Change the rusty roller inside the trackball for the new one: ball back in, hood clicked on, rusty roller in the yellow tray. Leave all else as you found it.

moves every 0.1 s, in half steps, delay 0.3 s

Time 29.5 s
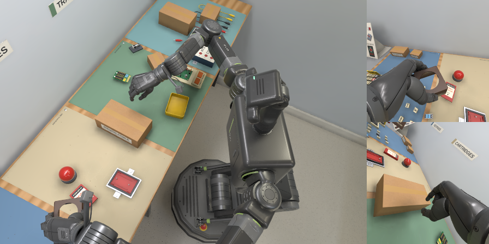C559 R481727416465594497419468451012t515528624i515566625m506544574r490540566l478539560e560702495 L439710292491587549598500519072t515495624i521408626m504408625r488408622l473410609e535697242

R573498588521474497500
R574498589521474497500
R574498589521474497500e604514489
R574498589523474496500e592518484
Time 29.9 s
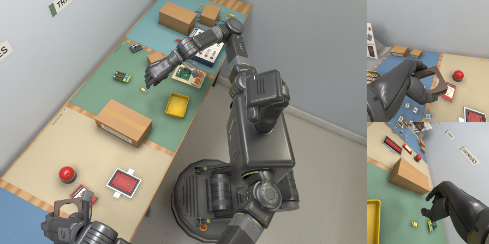C559 R496727435465594505429478433012t515528624i515566625m506544574r490540566l478539560e586703499 L439710292491587549598500519072t515495624i521408626m504408625r488408622l473410609e535697243

R571500589522474495500e582518482
R570504588522474495500e572518480
R570510588522474495500
R568516582522476495500
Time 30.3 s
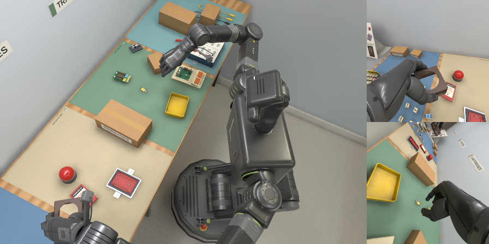C559 R511727454465593513443490419012t515528624i515566625m506544574r490540566l478539560e607706496 L439710292491587549598500519072t515495624i521408626m504408625r488408622l473410609e535697243

R564526577520478493500
R554540569518480493500
R544552557515484493500
R530558538512490495500
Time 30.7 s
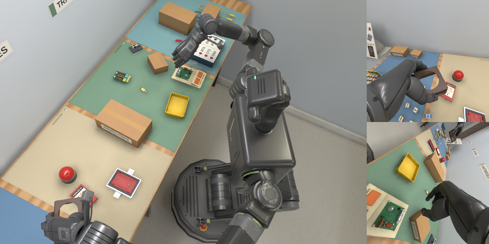C559 R524730471465591520457504410012t515528624i515566625m506544574r490540566l478539560e621709491 L439710292491587549598500519072t515495624i521408626m504408625r488408622l473410609e535697243

R517554520e521510487
R505532506
R500510500502498499500
hold
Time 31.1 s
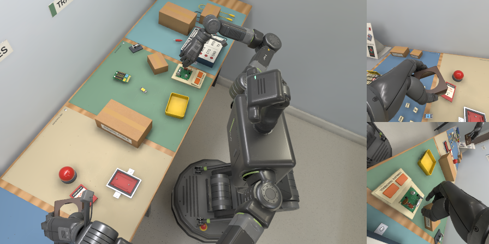C559 R531742480466591524465512407012t515528624i515566625m506544574r490540566l478539560e627711488 L439710292491587549598500519072t515495624i521408626m504408625r488408622l473410609e535697243

R502498499500500500500
hold
hold
R504504505
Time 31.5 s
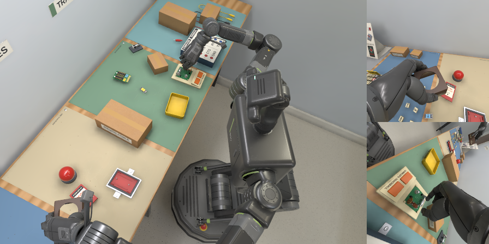C559 R531743480466591525466512407012t515528624i515566625m506544574r490540566l478539560e627711488 L439710292491587549598500519072t515495624i521408626m504408625r488408622l473410609e535697243

R510516515500502500500
R510528515
R507536508500502500500
R501536502
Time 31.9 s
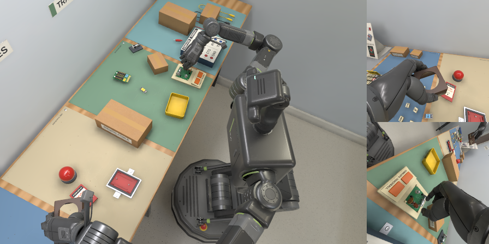C559 R532745481466591525465512407012t515528624i515566625m506544574r490540566l478539560e629712487 L439710292491587549598500519072t515495624i521408626m504408625r488408622l473410609e535697243

R502530499
R500516497
hold
hold
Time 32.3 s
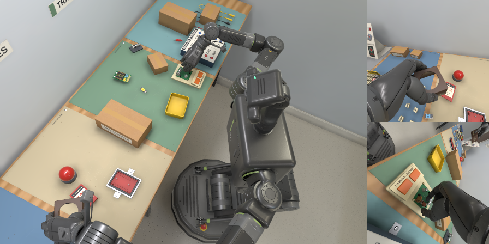C559 R533752482466591525464512407012t515528625i515566625m506544574r490540566l478539560e630712486 L439710292491587549598500519072t515495624i521408626m504408625r488408622l473410609e535697243

R500498500t500502500
Rt500506500i500495500
hold
Rt500505500i500495500
Rt500505500i500495500
Rt500505500i501495500
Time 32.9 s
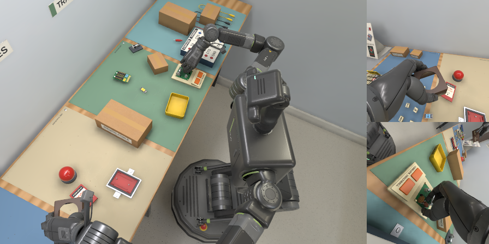C559 R533753482466591525464512407008t515531625i515564626m506544574r490540566l478539560e630712485 L439710292491587549598500519072t515495624i521408626m504408625r488408622l473410609e535697243

Rt500505500i501494500
Rt501504498i501496498m500500499
Rt501508497i501492497m500500497r500500498l501500498
Rt502512495i502489495r500500497
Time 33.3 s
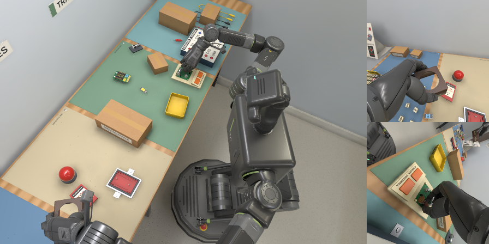C559 R533753482466591525464512407002t515535625i516559626m506544574r490540566l478539560e630712485 L439710292491587549598500519072t515495624i521408626m504408625r488407622l473410609e535697243

Rt501511496m500500497l501500497
Rt501511496i502488496m500500497r500500497
Rt501511497m500500497r500500497l501500497
Rm500500497
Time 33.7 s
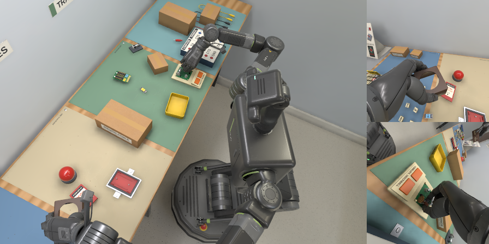C559 R533753482466591525464512407000t515536624i516558625m507544572r490540564l479539558e630712485 L439710292491587549598500519072t515495624i521408626m504408625r488407622l473410609e535697243

Rm500500497r500500497l500500498
Rm500500497l500500498
hold
Rm500500497r500501498l500501498
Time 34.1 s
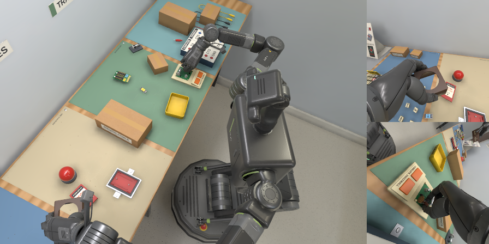C559 R533753482466591525464512407000t515536624i516558625m507544568r490540561l479539555e630712485 L439710292491587549598500519072t515495624i521408626m504408625r488407622l472409609e535697243

R497500497
Lr500508500l500502501
Rm500501498r500501499l500501499
hold
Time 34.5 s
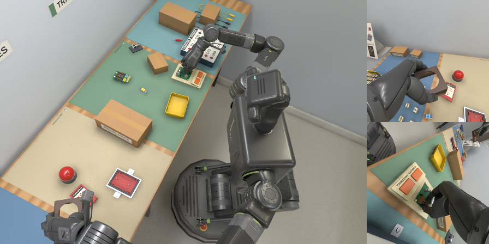C559 R533753482466591525464512407000t515536624i516558625m507544564r490540558l479540552e630712486 L439710292491587549598500519072t515495624i521408626m504408625r488407622l473409609e535697243

hold
R500476497i501490496r499501499l500501499
R498454494e491502505
R496444483497496500500
R494446468494492500500
